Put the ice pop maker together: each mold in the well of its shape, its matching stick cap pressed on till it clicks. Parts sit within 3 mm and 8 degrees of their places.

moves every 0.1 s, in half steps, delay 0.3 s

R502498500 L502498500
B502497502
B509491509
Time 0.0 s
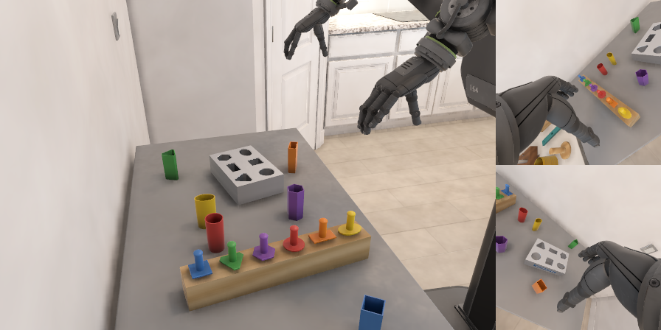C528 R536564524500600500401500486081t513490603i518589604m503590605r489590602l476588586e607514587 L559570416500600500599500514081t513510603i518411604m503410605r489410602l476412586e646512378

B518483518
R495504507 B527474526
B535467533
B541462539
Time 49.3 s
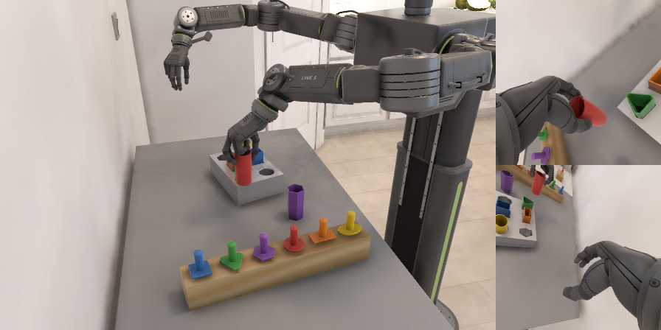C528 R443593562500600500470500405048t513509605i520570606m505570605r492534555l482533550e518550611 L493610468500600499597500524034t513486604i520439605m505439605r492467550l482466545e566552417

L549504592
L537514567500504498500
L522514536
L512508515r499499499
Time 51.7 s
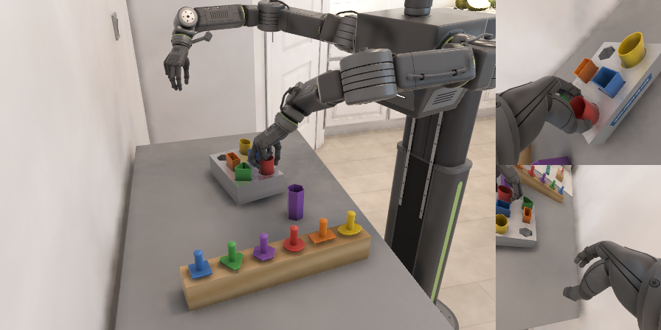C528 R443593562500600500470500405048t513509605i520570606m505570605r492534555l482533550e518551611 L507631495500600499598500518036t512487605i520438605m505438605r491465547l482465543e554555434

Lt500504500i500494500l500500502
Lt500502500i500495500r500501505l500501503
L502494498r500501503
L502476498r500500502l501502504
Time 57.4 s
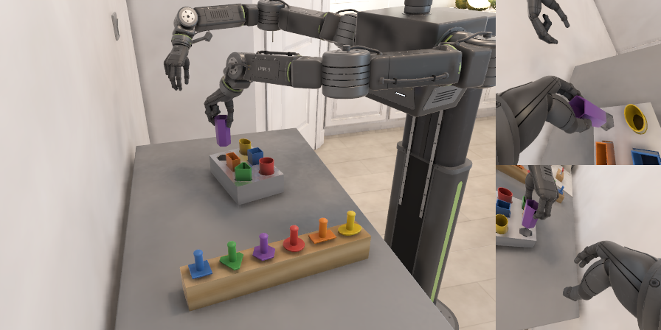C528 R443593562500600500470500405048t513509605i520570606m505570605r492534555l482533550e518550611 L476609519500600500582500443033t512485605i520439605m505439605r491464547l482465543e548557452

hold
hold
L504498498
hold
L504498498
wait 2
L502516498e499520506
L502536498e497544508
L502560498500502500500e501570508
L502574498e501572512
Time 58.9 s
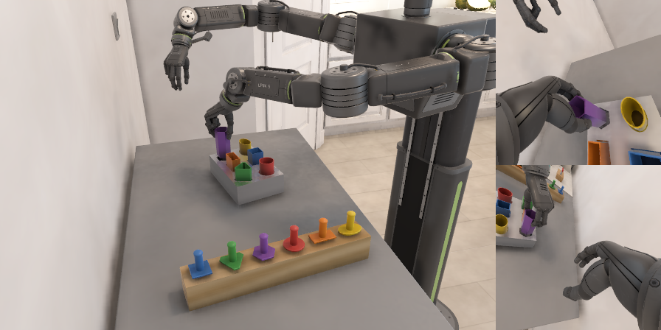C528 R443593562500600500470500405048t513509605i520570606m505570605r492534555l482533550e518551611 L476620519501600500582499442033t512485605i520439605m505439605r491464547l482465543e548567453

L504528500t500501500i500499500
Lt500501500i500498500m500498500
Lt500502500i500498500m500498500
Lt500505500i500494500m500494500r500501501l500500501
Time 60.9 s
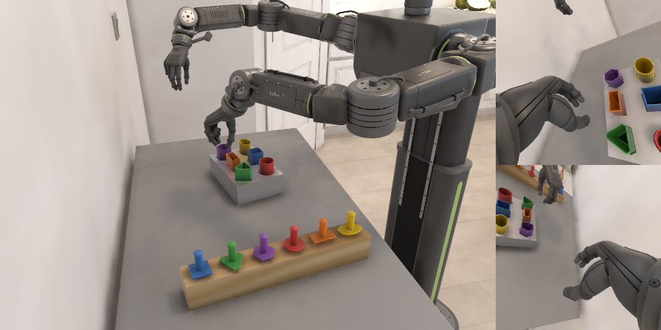C528 R443593562500600500470500405048t513509605i520570606m505570605r492534555l482533550e518550611 L479612488500600500584500446026t513480604i520441605m505441605r492467555l482467549e556568431

L520498361500494500500
L518498361500494500500
L518502361500492500500
L520506363
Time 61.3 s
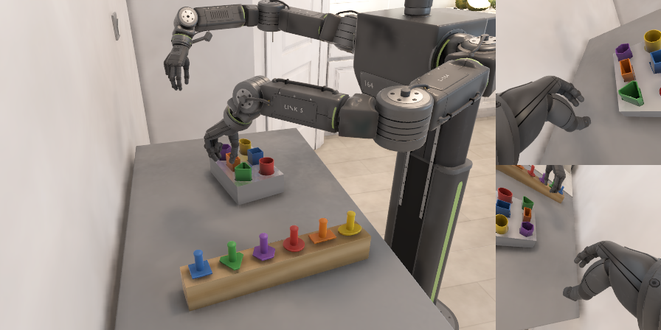C528 R443593562500600500470500405048t513509605i520570606m505570605r492534555l482533550e518550611 L481611464500600500586500449029t513481605i520440605m505440606r491466555l482467550e566568417

L520508363498492500500
L520512363e532504477
L518514363500494500500e524502483
L519520365500494500500
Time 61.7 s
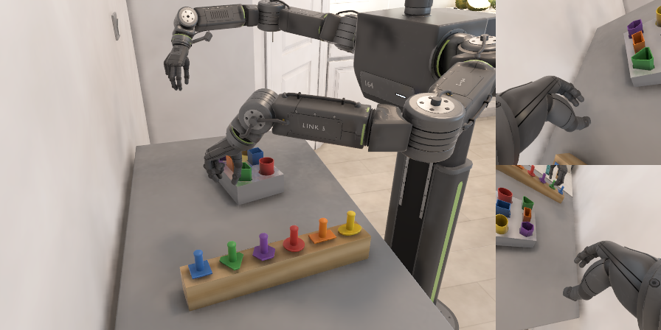C528 R443593562500600500470500405048t513509605i520570606m505570605r492534555l482533550e518550611 L484611440500600501588500453029t513481605i520440605m505440606r491466555l482467550e575569409

L517524374500494500500
L518528396
L513526424
L510518457498498500500
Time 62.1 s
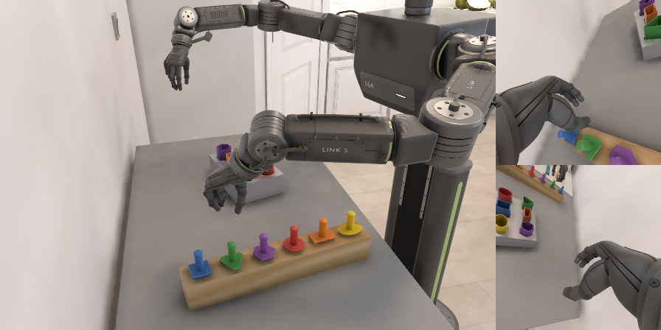C528 R443593562500600500470500405048t513509605i520570606m505570605r492534555l482533550e518550611 L486614416500600501590500456029t513481605i520440605m505440606r491466555l482467550e580570405

hold
hold
hold
hold
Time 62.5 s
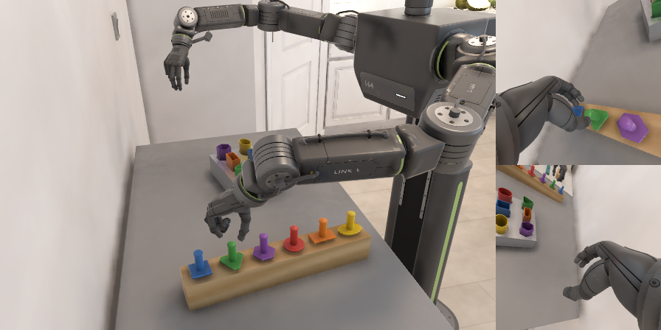C528 R443593562500600500470500405048t513509605i520570606m505570605r492534555l482533550e518550611 L487619403500600501590500457029t513481605i520440605m505440606r491466555l482467550e580572405

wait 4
L502498502
hold
hold
hold
L502514500
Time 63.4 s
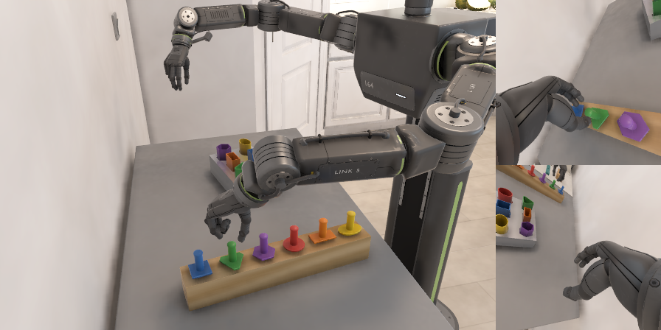C528 R443593562500600500470500405048t513509605i520570606m505570605r492534555l482533550e518550611 L487619403500600500590500457029t513481605i520440605m505440606r491466555l482467550e580573405

L502530502
L504546502
L504552502t500497500i500503500m500503500
L504552500t500491500i500508500m500509500
L504546500t500497500i500503500m500502500
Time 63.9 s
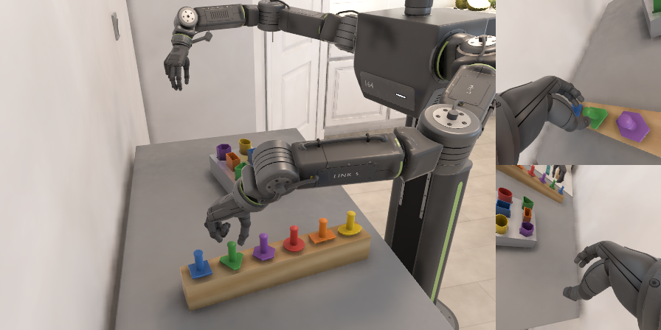C528 R443593562500600500470500405048t513509605i520570606m505570605r492534555l482533550e518550611 L487622403500600500590500457029t513481605i520440605m505440606r491466555l482467550e580574406

L504530500t500493498i500503499m500503498r500500499l501500499
Lt500497500i500504500m500505500r501500500l501500500
Lm500505500r500500501
Lt500498501i500504501m500504501r500500501
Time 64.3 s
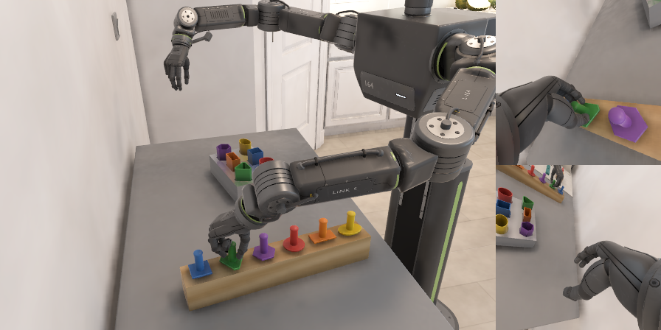C528 R443593562500600500470500405048t513509605i520570606m505570605r492534555l482533550e518550611 L487631403500600500590500457018t513476605i520445605m505445605r491466555l482467550e579578407

Lt500499499i500500499m500500499
L502496500t501494498i499502499m500502499r500500498l500500499
L502478500t501489496i499504498m500504497l500500498
L502452502m500505498r500500497
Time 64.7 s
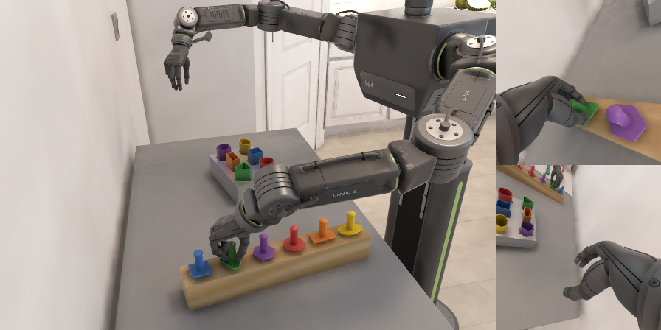C528 R443593562500600500470500405048t513509605i520570606m505570605r492534555l482533550e518550611 L487632403500600500590500457012t513473605i520449606m505449606r492466556l482467550e579579408

L504420502i499506498m500506498l501500498e503458486
L505398508m500505498r500500498l501500498
L506394536500492500500r500500498
L505406570500486500500r500500498l500500498
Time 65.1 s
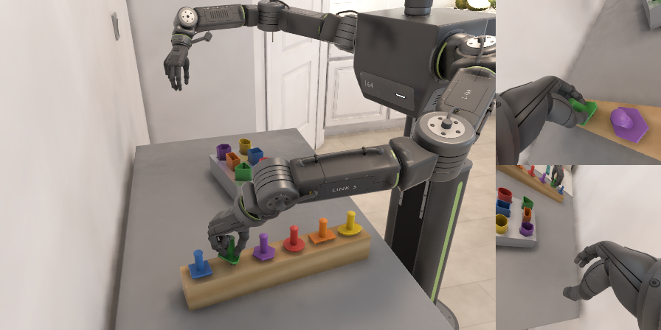C528 R443593562500600500470500405048t513509605i520570606m505570605r492534555l482533550e518550611 L487627403500600500590500457010t513471604i520449605m505449605r492466553l482467548e579578407

L506428602502478500500
L508448620502474500500t500490497i499505499r500500498l500500498
L507464630502470500500
L507474632502470500500r500500498l500499499e485472508
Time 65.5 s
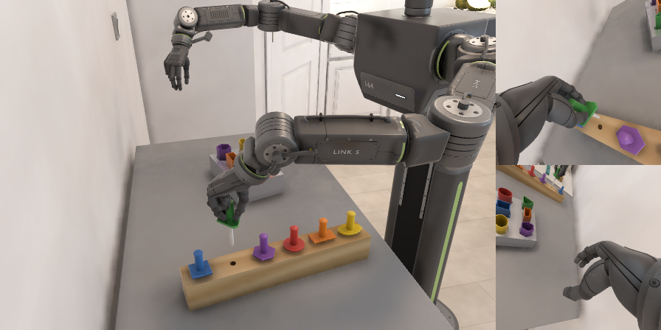C528 R443593562500600500470500405048t513509605i520570606m505570605r492534555l482533550e518551611 L487610411500600499593500462009t513472604i520449605m505450605r492467551l483467546e582569403

L507480634502470500500
L507486634502470500500
L507490634502470500500
L507494634502470502500r500499499l500499499
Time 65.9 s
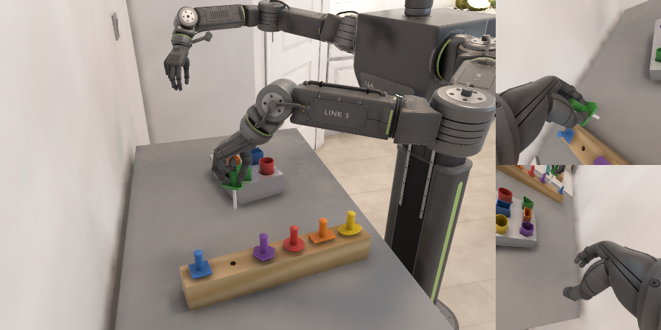C528 R443593562500600500470500405048t513509605i520570606m505570605r492534555l482533550e518551611 L489604433500600499598500479010t513472604i520449605m505450605r492467549l482467544e583564403

L508500636502470502500e431490557
Re498496496 L508506636502470500500e428470567
L507512634502470500500e425450578
L509518626500474500500r499499499e428442588
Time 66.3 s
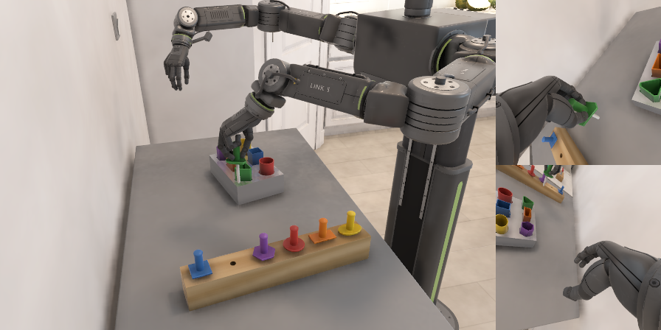C528 R443593562500600500470500405048t513509605i520570606m505570605r492534555l482533550e518551611 L490602457500600500600500497010t513472604i520449605m505450605r492466548l482466544e575561408

L506524602500480500500e444458578
L505528574
L504520540
hold
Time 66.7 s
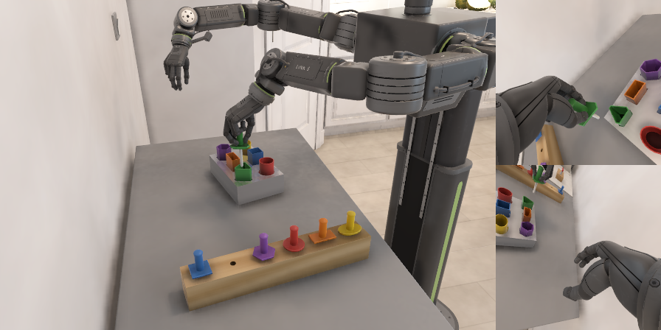C528 R443593562500600500470500405048t513509605i520570606m505570605r492534555l482533550e518550611 L491605480500600500599500514009t513472604i520449605m505450605r492465547l482465543e562554421

L504502502500498502500
L504498500
hold
hold
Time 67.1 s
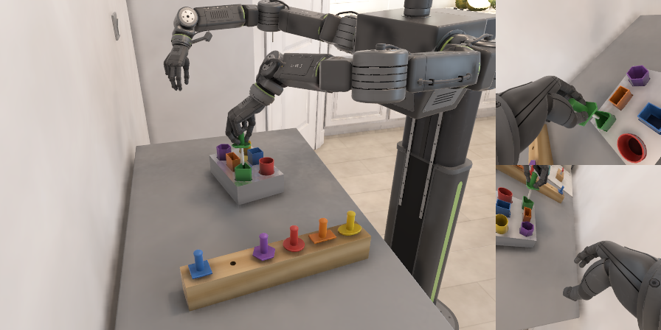C528 R443593562500600500470500405048t513509605i520570606m505570605r492534555l482533550e518550611 L491608487500600500598500517009t513472604i520449605m505450605r491465547l482465543e558552429

hold
hold
hold
hold
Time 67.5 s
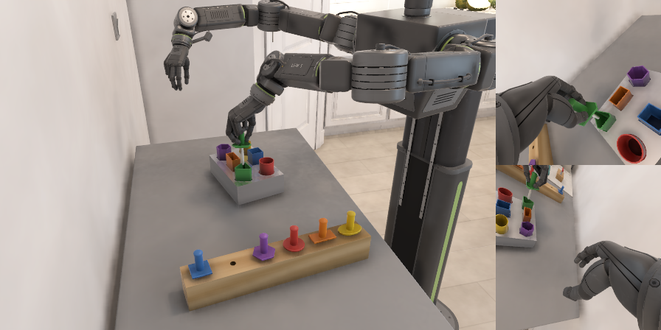C528 R443593562500600500470500405048t513509605i520570606m505570605r492534555l482533550e518550611 L491608488500600500598500518009t513472604i520449605m505450605r491465547l482465543e557552429

L506522499502502502500
L506546499502504504500
L506570497
L506580497502502504500
L504572498e500542500
L504554500e497530506
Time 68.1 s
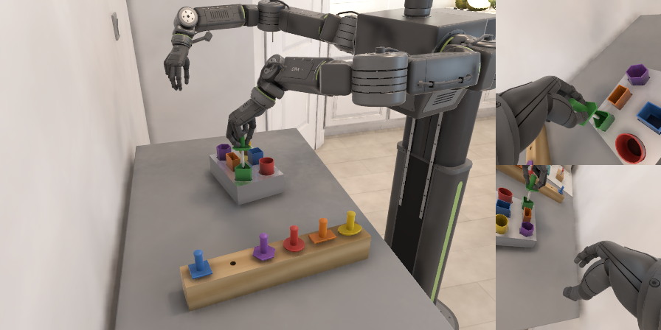C528 R443593562500600500470500405048t513509605i520570606m505570605r492534555l482533550e518550611 L492611488499600501599501517009t513472604i520449605m505450605r491465547l482465543e558555428

L504540500
L504532500
L504528500
hold
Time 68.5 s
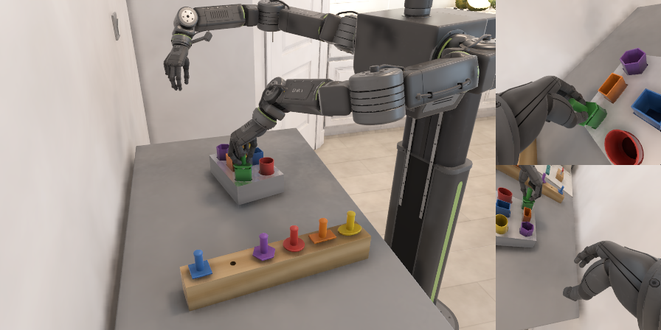C528 R443593562500600500470500405048t513509605i520570606m505570605r492534555l482533550e518550611 L492624487498600502599502516009t513472604i520449605m505450605r491465547l482465543e557562428

hold
L502512498t501493498i500504499m500504499r500499500
L502498498t500498500i500501500m500501500
L502494500t500501500i500499500m500499500r500501500
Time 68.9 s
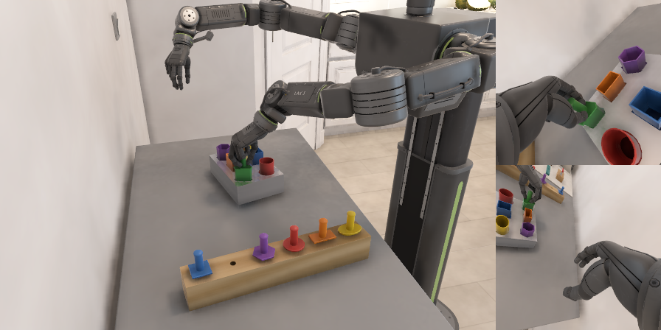C528 R444592562500600500470500405048t513509605i520570606m505570605r492534555l482533550e517550611 L492625488496600502599503516009t513471603i520448605m505449605r491465547l482465543e557563429

Lt500501500i500498500m500498500r500501500
Lt500501500i500498500m500498500
L506492499t500502500i500497500m500497500
L506476497t500506500i500494500m500494500r500500501l500500501
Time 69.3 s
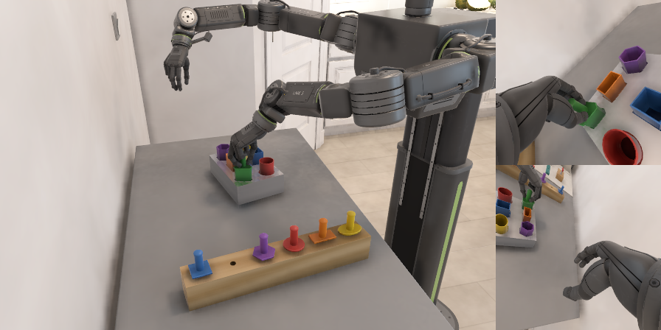C528 R443593562500600500470500405048t513509605i520570606m505570605r492534555l482533550e517550611 L492625487498600502599502516011t513472604i520448605m505449605r491465547l482465543e557563428

L504456498t500503500i500498500m500498500l500501502
L502428498t500506500i500496500m500496500r500501505l500501504e502456498
L505410491t500504501m500497500r500501504e507446491
L515412468t500504501e523444472
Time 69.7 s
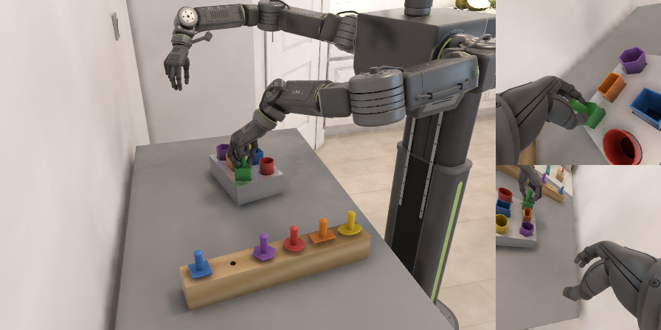C528 R443593562500600500470500405048t513509605i520570606m505570605r492534555l482533550e518550611 L492623487498600502599502516018t513475604i520444605m505444605r491465548l482465543e557562428

L528428437500498500500r500500502l500500501
L539452408l500500501
L543472391500496498500r500500502l500500501
L547490383r500500502l501500501
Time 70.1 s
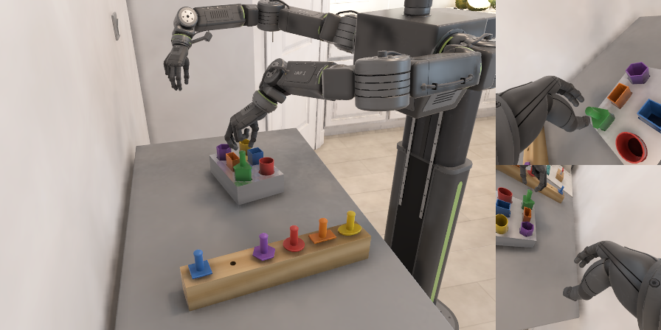C528 R443593562500600500470500405048t513509605i520570606m505570605r492534555l482533550e518550611 L492610486497600502599502516027t512481604i520440605m505440605r492466552l482467547e559554426

L549502383500496498500l501500501e581498430
L549510383r500500501
L549514383498496498500l500500501
L549518383
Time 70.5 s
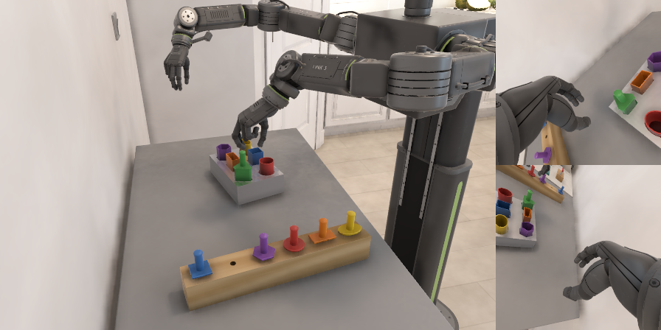C528 R443592562500600500470500405048t513509605i520570606m505570605r492534555l482533550e518550611 L499604468497600502598502518029t512481605i520440605m505440605r492466554l482467548e571551412

L549522383498496496500
L547528385e587516461
L547532387500496498500l500501501e581514470
L545538389e582516474
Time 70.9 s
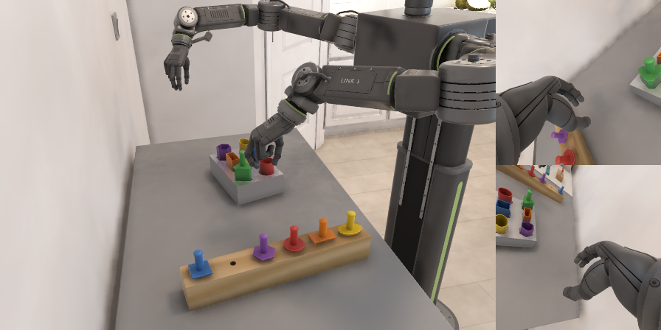C528 R443593562500600500470500405048t513509605i520570606m505570605r492534555l482533550e518550611 L506606447498600501598502520029t512481605i520440605m505440605r492466555l482467549e587552401

L544542395498496498500e570518481
L536542414e555520486
L526536439e535518492
L515524466e518510496
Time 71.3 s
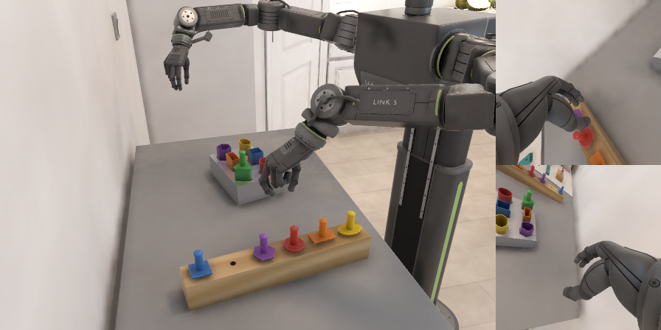C528 R443593562500600500470500405048t513509605i520570606m505570605r492534555l482533550e518550611 L514611427499600501598500522029t512481605i520440605m505440605r492466555l482467550e602555394

Le504504500
hold
hold
hold
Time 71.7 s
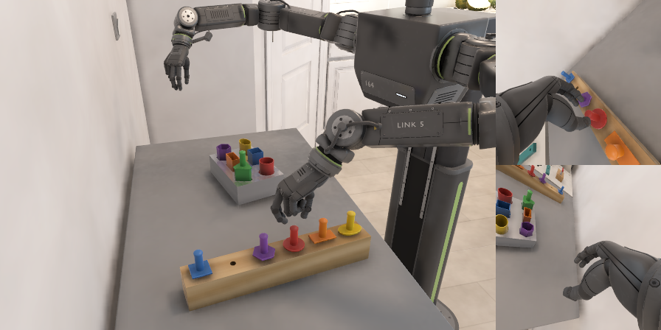C528 R443592562500600500470500405048t513509605i520570606m505570605r492534555l482533550e517550611 L518618415500600500597500523029t512481605i520440605m505440605r492466555l482468550e610558392

hold
hold
L502514500
L502532500
L502546500
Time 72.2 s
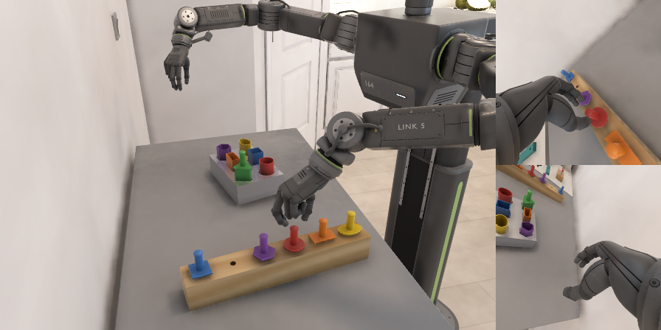C528 R443593562500600500470500405048t513509605i520570606m505570605r492534555l482533550e517550611 L518618414500600500597500523029t512481605i520440605m505440605r492466555l482468550e610558392

L502552500t500496500i500503500m500502500
L502552500t500491500i500509500m500508500
L502546502t500497500i500503500m500502500
L504530500t501493498i500503499m500503499r500500499l501499499
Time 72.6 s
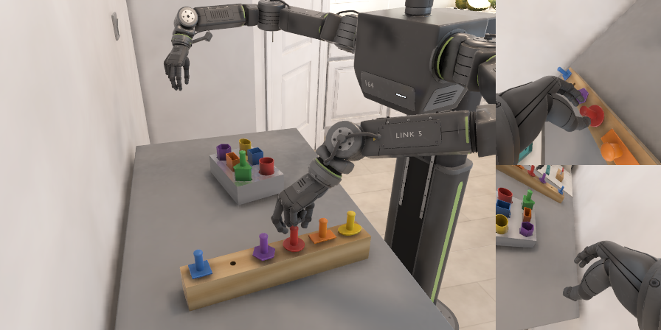C528 R443593562500600500470500405048t513509605i520570606m505570605r492534555l482533550e517550611 L518624414500600500597500523028t512481605i520440605m505440605r492466555l482468550e609560392

L504514500t500496500i500505500m500504500r500500501l501500500
Li500505500
Lt500498500i500504500m500504500
Li500501499m500500499
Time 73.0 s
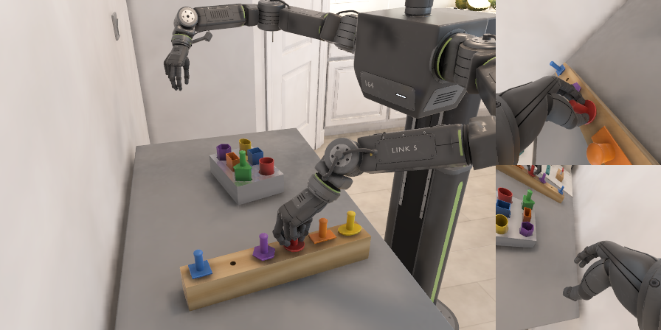C528 R443593562500600500470500405048t513509605i520570606m505570605r492534555l482533550e518550611 L518631414500600500597500523015t513474604i520446605m505445605r492466555l482467550e608563392

L502496500t501493498i499503499m500501499r500500498l500500499
L502478500t501489496i499505498m500503498l500500498
L502454500t501489496m500504498r500500497e504474498
L502422502i499507498m499505499l501500498
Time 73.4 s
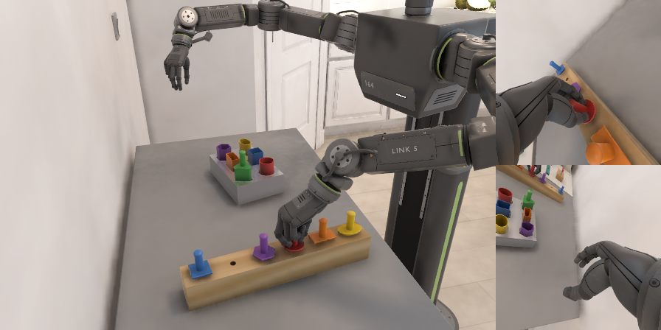C528 R443593562500600500470500405048t513509605i520570606m505570605r492534555l482533550e518550611 L518632414500600500597500523012t513473604i520449605m505448605r492467556l482468550e608564392

L503400508r500500498l501500498
L497398534r500500498l501500498
L492408565r500500498l500500498
L487430594e449464513
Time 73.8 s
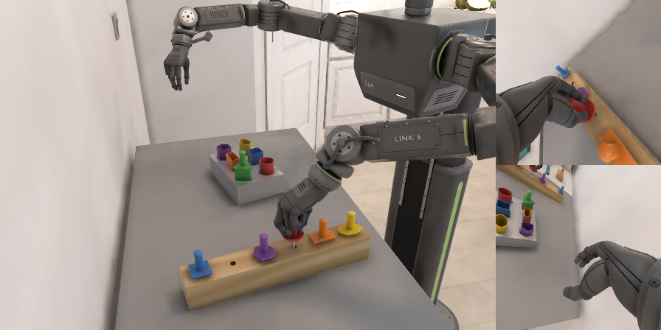C528 R443593562500600500470500405048t513509605i520570606m505570605r492534555l482533550e518550611 L518623414500600500597500523009t513471604i520449605m505448605r492467553l483467548e609560392

L483446612500502500500r500500498l500500498
L482462622
L483472628502504500500
L483480628r500499498l500499499e409482537
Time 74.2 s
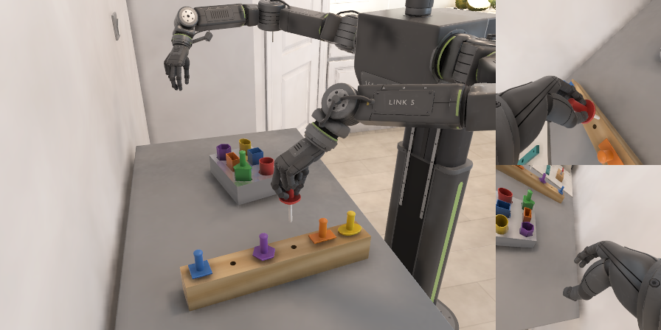C528 R444593562500600500470500405048t513509605i520570606m505570605r492534555l482533550e517550611 L517608426500600500597500523009t513471604i520450605m505449605r492467551l482467546e606554393

L485486630502504500500e404478548
L483490630e402462560
L483496630500504500500e401450574
L483500628e404446586
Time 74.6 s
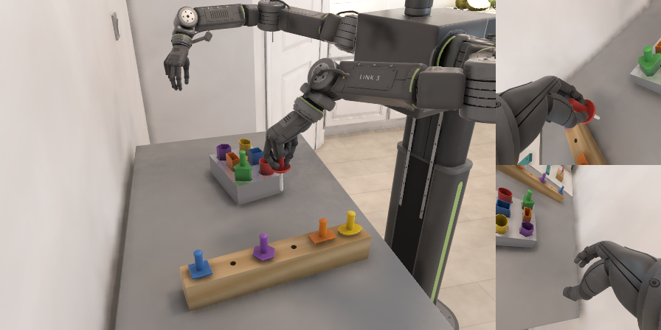C528 R443593562500600500470500405048t513509605i520570606m505570605r492534555l482533550e517550611 L514603448500600500598500521009t513471604i520450605m505449605r492466549l482467544e592550398

L485504628e409446598
L485512626500502502500e415466599
L486520620e423488594
L488526598502502502500e438510579
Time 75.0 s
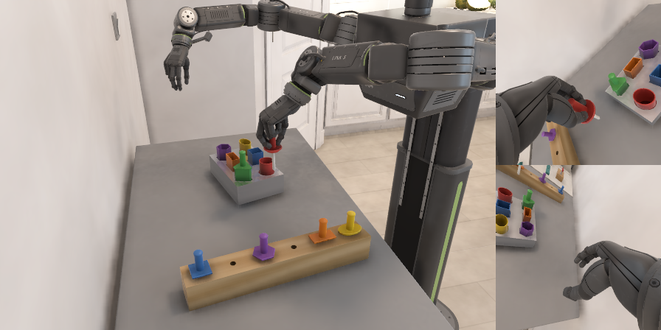C528 R443593562500600500470500405048t513509605i520570606m505570605r492534555l482533550e518550611 L510603472501600500598499520009t513471604i520450605m505449605r492466548l482466544e575542411

L493528571502502500500
L498520538
hold
hold
